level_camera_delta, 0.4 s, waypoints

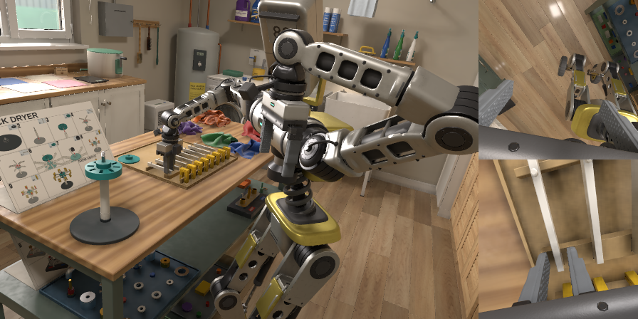R -220 592 1292, 0 100 0, 46 0 89, 24. L 100 243 636, 0 100 0, -29 0 96, 110. Base. Camera 631, 4 37 93, 99 -11 0

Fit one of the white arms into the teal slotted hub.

R500501500500500500476
